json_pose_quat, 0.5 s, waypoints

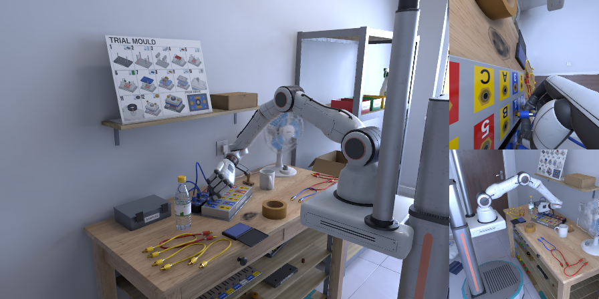R 680 108 55, 39 61 -69, -80 59 7, 0, tips 21 56 152, 26 77 156, 9 64 88, -15 61 79, -31 59 72. Base. Camera -311 1085 641, 65 -71 -25, -74 -67 0
{"arm": {"position": [0.680, 0.108, 0.055], "rotation": [0.333, -0.402, 0.828, 0.204], "gripper": 0.000, "thumb": [0.021, 0.056, 0.152], "index": [0.026, 0.077, 0.156], "middle": [0.009, 0.064, 0.088], "ring": [-0.015, 0.061, 0.079], "little": [-0.031, 0.059, 0.072]}, "base": [0.000, 0.000, 0.000]}

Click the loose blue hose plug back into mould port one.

{"arm": {"position": [0.680, 0.103, 0.045], "rotation": [0.323, -0.395, 0.832, 0.218], "thumb": [0.029, 0.084, 0.137], "index": [0.033, 0.047, 0.135], "middle": [0.009, 0.064, 0.089], "ring": [-0.015, 0.062, 0.079], "little": [-0.030, 0.059, 0.072]}}
